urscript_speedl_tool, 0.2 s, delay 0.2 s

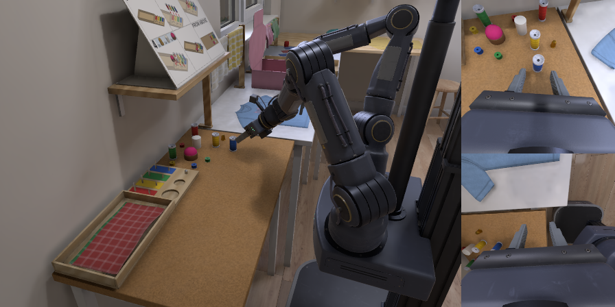R 239 513 1230, -9 100 3, 95 9 -29, 46. L 40 571 1122, -59 68 43, 60 0 80, 50. Base. Camera 1405, -1 50 87, 100 1 0

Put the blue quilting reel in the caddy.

speedl(in_tool([0.000, 0.000, 0.000, 0.00, 0.00, 0.00]), a=5) # right
rq_move(149) # right
speedl(in_tool([-0.001, -0.004, 0.090, -0.02, 0.04, -0.02]), a=5) # left
rq_move(139) # left
set_base([0.000, 0.000, 0.00])
